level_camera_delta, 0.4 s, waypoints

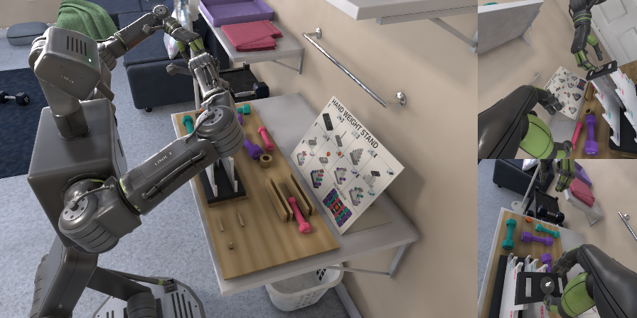R -93 638 995, -1 100 0, 22 0 97, 36, tips 16 21 124, 24 72 126, 6 72 125, -10 42 56, -22 41 51. L -170 604 1256, 34 90 -28, -70 44 57, 53, tips 15 -13 124, 24 -81 125, 6 -81 125, -10 -40 66, -21 -39 60. Base. Camera 953, 0 66 75, 100 1 0

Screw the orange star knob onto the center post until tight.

R520478432510499498499t500502500i500500499m500500500r500499508l500499506 L501538531505449511501t500501500i500499500m500500500r500500499l500500499 B500500500
